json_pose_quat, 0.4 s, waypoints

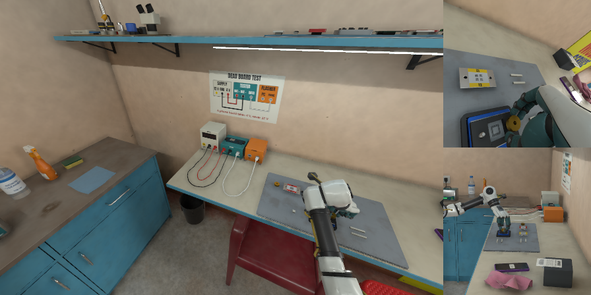R 503 -427 51, 0 0 -100, 43 -90 0, 27, tips 16 26 124, 24 68 126, 6 69 126, -10 42 59, -22 41 53. Base. Camera 84 0 653, 82 3 -57, 4 -100 0
{"arm": {"position": [0.503, -0.427, 0.051], "rotation": [0.001, -0.976, -0.219, 0.002], "gripper": 0.027, "thumb": [0.016, 0.026, 0.124], "index": [0.024, 0.068, 0.126], "middle": [0.006, 0.069, 0.126], "ring": [-0.010, 0.042, 0.059], "little": [-0.022, 0.041, 0.053]}, "base": [0.000, 0.000, 0.000]}

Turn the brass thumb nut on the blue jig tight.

{"arm": {"position": [0.501, -0.428, 0.051], "rotation": [0.001, -0.786, -0.618, -0.001], "gripper": 0.028, "thumb": [0.015, 0.025, 0.124], "middle": [0.006, 0.069, 0.125], "ring": [-0.009, 0.040, 0.063], "little": [-0.021, 0.039, 0.057]}, "base": [0.000, 0.000, 0.001]}
